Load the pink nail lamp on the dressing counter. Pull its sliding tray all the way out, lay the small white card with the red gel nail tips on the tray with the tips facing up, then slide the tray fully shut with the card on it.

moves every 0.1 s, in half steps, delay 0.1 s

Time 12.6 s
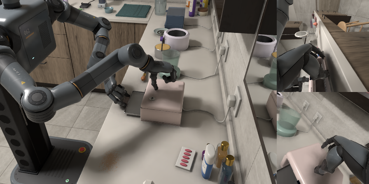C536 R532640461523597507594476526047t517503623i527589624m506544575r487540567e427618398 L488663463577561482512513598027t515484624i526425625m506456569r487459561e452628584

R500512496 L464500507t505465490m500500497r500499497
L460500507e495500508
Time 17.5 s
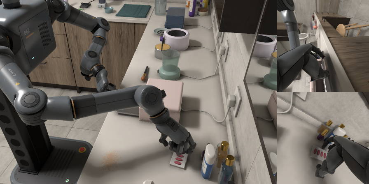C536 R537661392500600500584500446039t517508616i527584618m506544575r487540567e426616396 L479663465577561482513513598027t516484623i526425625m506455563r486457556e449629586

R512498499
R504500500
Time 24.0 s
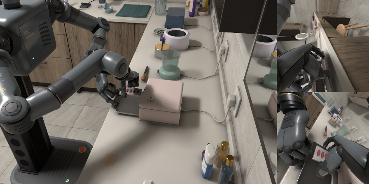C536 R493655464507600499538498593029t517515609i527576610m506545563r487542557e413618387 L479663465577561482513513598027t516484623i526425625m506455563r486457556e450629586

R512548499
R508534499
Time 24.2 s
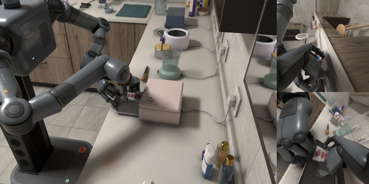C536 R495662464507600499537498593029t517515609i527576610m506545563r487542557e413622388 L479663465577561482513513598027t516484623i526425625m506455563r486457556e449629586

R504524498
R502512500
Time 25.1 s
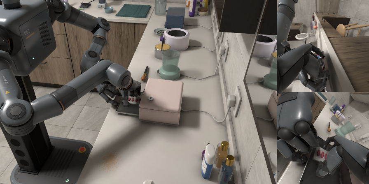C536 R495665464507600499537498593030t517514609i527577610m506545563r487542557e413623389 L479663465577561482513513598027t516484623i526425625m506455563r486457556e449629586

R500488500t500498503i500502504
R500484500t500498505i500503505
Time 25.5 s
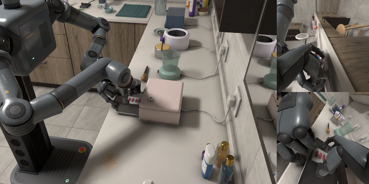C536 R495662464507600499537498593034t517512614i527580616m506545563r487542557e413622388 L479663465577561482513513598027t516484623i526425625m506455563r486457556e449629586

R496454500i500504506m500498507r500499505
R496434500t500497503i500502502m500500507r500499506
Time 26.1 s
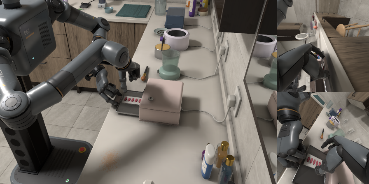C536 R495639464508600500539497592046t517504623i527589625m506544575r487540566e417612387 L479663465577561482513513598027t516484623i526425625m506455563r486457556e449629586

R573460504514518497500
R593482505518522495500
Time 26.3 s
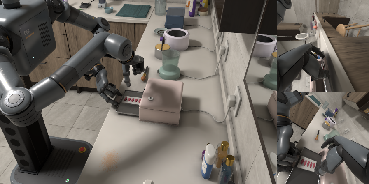C536 R503634465508600504545493589047t516503623i527589625m506544575r487540567e421611389 L479663465577561482513513598027t516484623i526425625m506455563r486457556e449629586

R601494504520524494500
R601498504520524494500
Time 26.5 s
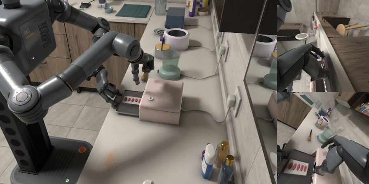C536 R513633466510599510552486584047t516503623i527589625m506544575r487540567e425612393 L479663465577561482513513598027t516484623i526425625m506455563r486457556e449629586

R589508503517520493500
R568522503513516493500
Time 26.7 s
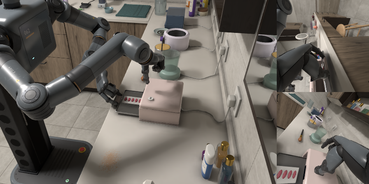C536 R523633467513598516558479579047t516503623i527589625m506544575r487540567e428613397 L479663465577561482513513598027t516484623i526425625m506455563r486457556e449629586

R540532501508510495500
R516538501
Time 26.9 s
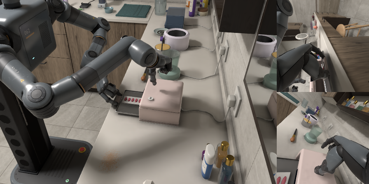C536 R528636467515597519561476576047t516503623i527589625m506544575r487540567e430615400 L479663465577561482513513598027t516484623i526425625m506455563r486457556e449629586

R504538500
R500532498500502500500
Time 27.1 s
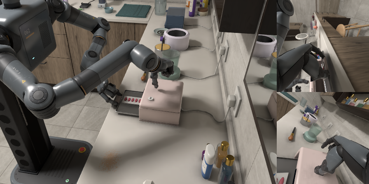C536 R528640467515597519561476576047t516503623i527589625m506544575r487540567e429617400 L479663465577561482513513598027t516484623i526425625m506455563r486457556e449629586

R500518500
hold
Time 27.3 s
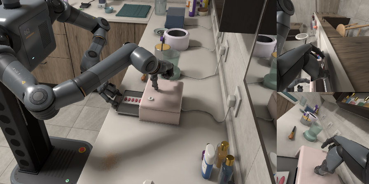C536 R528640467515597519561476575046t516504623i527589625m506544575r487540567e429617400 L479663465577561482513513598027t516484623i526425625m506455563r486457556e449629586

hold
L512500497
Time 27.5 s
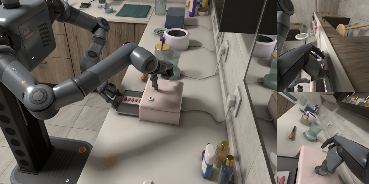C536 R528640467515597518561476575046t516504623i527589625m506544575r487540567e429617400 L479663465577561482513513598027t516484623i526425625m506455563r486457556e449629586

L526500494
R500514500t502499501 L545502490
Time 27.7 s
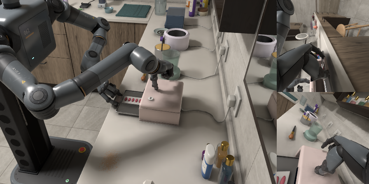C536 R528641467515597518561476575046t515504623i527589625m506544575r487540567e429617400 L481662464577561482513513598028t517484623i526425625m506455563r486457556e450629585

L561502487t506468492i497531490
L567502485
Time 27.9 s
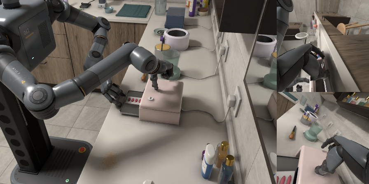C536 R528640467515597518561476575046t516504623i527589625m506544575r487540567e429617400 L486662463577561482513513598027t517484623i526425625m506455563r486457556e452628584

Rt503498500 L567502485
Rt503497500 L567502487
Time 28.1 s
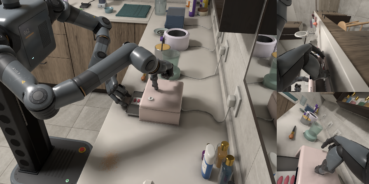C536 R528640467515597518561476575045t516504623i527589625m506544575r487540567e429617400 L491662462577561482513513598028t517484623i526425625m506455563r486457556e453627583

L569502487500498500500
Rt503497500 L563502487
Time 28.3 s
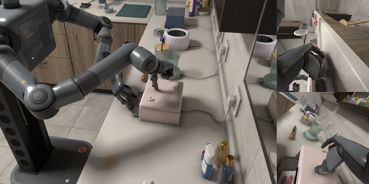C536 R528640467515597518561476575046t516504623i527589625m506544575r487540567e429617400 L499662460577561482513513598027t517484623i526425625m506455563r486457556e455625580

L553502490
Rt503496500 L544502493
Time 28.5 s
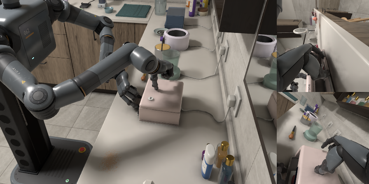C536 R528640467515597518561476575046t516504623i527589625m506544575r487540567e429617400 L504662459577561482513513598027t517484623i526425625m506455563r486457556e457625578

L532502496
L520502496
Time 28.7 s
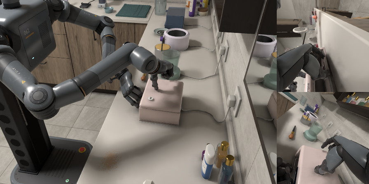C536 R528640467515597518561476575046t516504623i527589625m506544575r487540567e429617400 L507662458577562482513513598027t517484623i526425625m506455563r486457556e457624577

hold
Rt503496499
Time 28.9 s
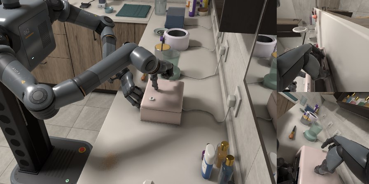C536 R528640467515597518561476575046t516504623i527589625m506544575r487540567e429617400 L507662458577562482513513598028t517484623i526425625m506455563r486457556e457624577

Rt503496499
Lt504475495i498524494
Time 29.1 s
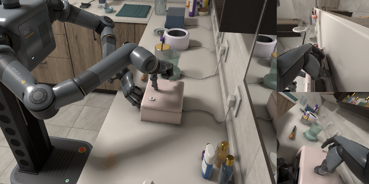C536 R528640467515597518561476575047t517503622i527589625m506544575r487540567e429617400 L507662458577562482513512598028t517484623i526425625m506455563r486457556e457624577

L508502501t501491499i499508499e504492500
R502512500 Lt500501500i500499500e504494500
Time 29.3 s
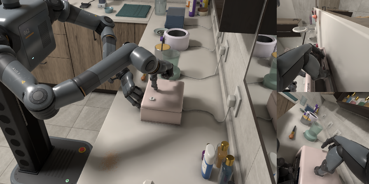C536 R528641467515597518561476575048t518502622i527589625m506544575r487540567e429617400 L507662458577562483512512598028t517484623i526425625m506455563r486457556e458623577

R502510500 L506502502t500502500i500499500
R500508502t501498501 L504502502t500502500i500499500
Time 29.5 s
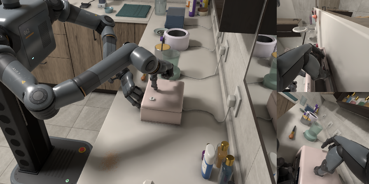C536 R528641467515597518561476575048t518502622i527589625m506544575r487540567e429617400 L507662458577561482512513598030t517486624i526423625m506455563r486457556e458623577

R500504502t500498501 Lt500502500i500499500
R500500500 Lt500505500i500495500m500500502r500501502
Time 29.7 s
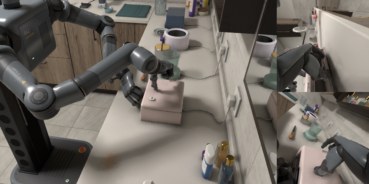C536 R528640467515597518561476575048t518502623i527589625m506544575r487540567e429617400 L507662458577561482512513598031t517487624i526423625m506455563r486457556e458623577

R500494500 Lt500509500i501488500m500500506r500501505
R500488500t500499500 Lt500507500i501487500m500501508r500503506
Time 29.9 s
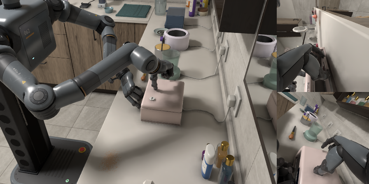C536 R528640467515597519561476575049t518501623i527589625m506544575r487540567e429617400 L508663458577561483512513598037t517491624i527418625m506455565r487458558e458623577

R500478500t499501500 Li501489499m500501508r500502506
R498468498t499502500 L498498498t500501500i501494499r500501505
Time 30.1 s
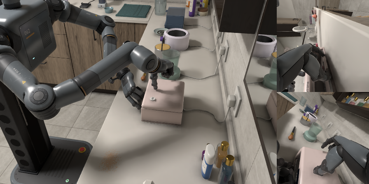C536 R529639467515597519561476575049t518501623i527589625m506544575r487540567e429617400 L508663458577562483512512598044t517494624i527411625m506456570r487460561e458623577

R489452493 L488498501i500498499m500500504r500500504
R477442486e490476477 L474496506i500504500
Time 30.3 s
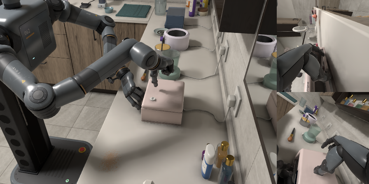C536 R528635467515597519561476575048t517502623i527589625m506544575r487540567e430616400 L508663458577561483512512598046t517495624i528408624m506457573r487460565e458623577

R458446473e473480462 L457490513i499505501
R439458465e458484451 L443482520
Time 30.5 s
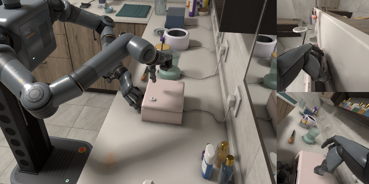C536 R524627464515597519561476575048t517502623i527589625m506544575r487540567e427612395 L503662460577561483512513598045t517495624i527411624m506456575r487460566e457624580

R432466457e448492450 L434472529i500502500
R430470455e444494452 L433462537i500501500
